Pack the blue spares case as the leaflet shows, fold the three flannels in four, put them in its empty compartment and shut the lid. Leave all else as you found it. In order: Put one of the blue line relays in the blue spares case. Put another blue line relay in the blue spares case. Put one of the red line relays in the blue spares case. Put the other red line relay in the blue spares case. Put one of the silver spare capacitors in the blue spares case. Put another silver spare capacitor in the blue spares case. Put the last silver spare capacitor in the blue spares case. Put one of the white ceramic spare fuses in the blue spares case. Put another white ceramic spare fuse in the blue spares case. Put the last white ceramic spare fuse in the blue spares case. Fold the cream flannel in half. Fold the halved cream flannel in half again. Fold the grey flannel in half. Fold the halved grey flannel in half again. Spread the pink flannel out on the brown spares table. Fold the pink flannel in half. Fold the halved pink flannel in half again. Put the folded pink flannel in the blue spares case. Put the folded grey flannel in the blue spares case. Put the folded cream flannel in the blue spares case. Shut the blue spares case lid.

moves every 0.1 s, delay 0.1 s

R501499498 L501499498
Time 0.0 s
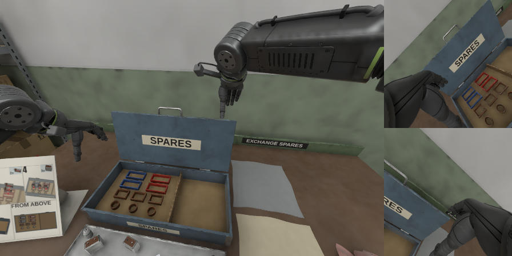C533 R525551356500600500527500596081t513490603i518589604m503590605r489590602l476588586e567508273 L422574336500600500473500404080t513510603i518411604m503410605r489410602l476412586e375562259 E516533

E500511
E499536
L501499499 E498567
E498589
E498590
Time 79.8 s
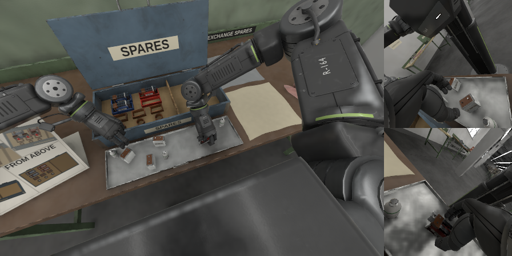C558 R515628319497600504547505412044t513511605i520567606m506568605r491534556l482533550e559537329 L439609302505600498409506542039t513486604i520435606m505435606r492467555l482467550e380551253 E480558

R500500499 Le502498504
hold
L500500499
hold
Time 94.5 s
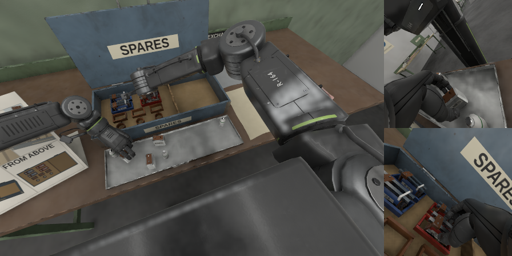C558 R452619367499599513469487594021t512520605i520553606m505554605r492536547l482535542e529548329 L439624299505600497412506548039t513486604i520435606m505435606r492467555l482467550e382557255 E480558

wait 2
R501500499
R501502499
R501503499
R501504499
R501504499
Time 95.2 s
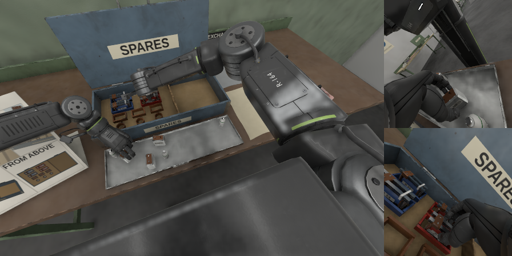C558 R452620366499599513469487594021t513520605i520553606m505554605r492536547l482535542e529549329 L439624299505600497412506548039t513486604i520435606m505435606r492467555l482467550e382557255 E480558

R501504499
R501503499
R501503500
R501502500
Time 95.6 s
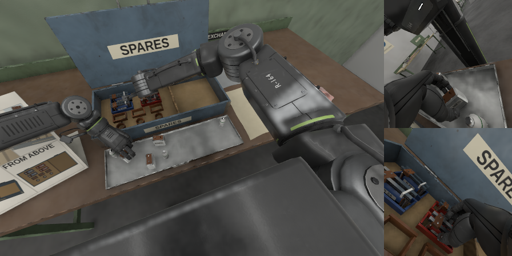C558 R452622366499599513469487594021t513520605i520553606m505554605r492536547l482535542e529550329 L439624299505600497412506548039t513486604i520435606m505435606r492467555l482467550e382557255 E480558

R501502499
R501499499
hold
hold
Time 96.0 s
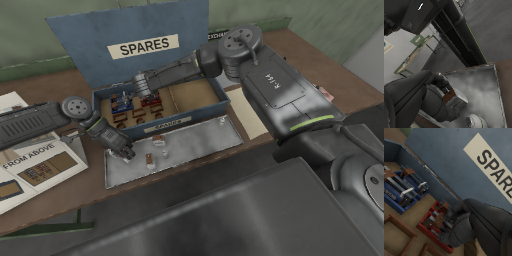C558 R452622367499599513469487594021t513520605i520553606m505554605r492536547l482535542e529550329 L439624300505600497412506548039t513486604i520435606m505435606r492467555l482467550e382557256 E480558

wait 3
Rt502521494i498487495m500493497 Lt500498500i500502500m500502500
Rt501510498i499494498m500497499 Lt500494500i500506500m500505500
Rt500499500i500501500m500501500 Lm500505500
Rt500499500i500501500 Lt500495500i500506500m500505500
Rt500498500i500501500m500502500 Lt500496500i500506500m500506500
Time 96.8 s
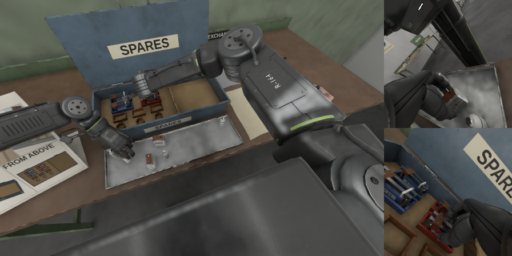C558 R452622366499599513469487594023t513519605i520554606m505555606r492536547l482535542e529550329 L439624299505600497412506548029t513481604i520440606m505440606r492467555l482467550e382557255 E480558

Rt500498500i500502500m500502500 Lt500496500i500506500m500506500
Rt500497500i500503500m500503500 Lt500496500i500506500m500506500
Rt500498500 Lt500499499i500502499m500501499
Rt501500500 Lt501490497i499505498m500504498r500499499l500500499
